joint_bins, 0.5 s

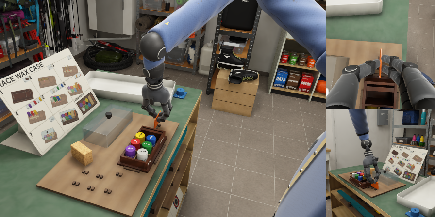R joints 119 22 -129 112 -74 6 -28, 737 -190 78, 13 -32 -94, -94 -35 -1, 0, tips 0 -11 176, 15 11 178, -15 11 178. Torso joints 615. Camera 146 590 687, 51 -70 -51, -79 -61 6

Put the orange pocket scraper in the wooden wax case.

140 132 130 142 136 121 79 1 128 130 127 128 127 128 128 127 128 128
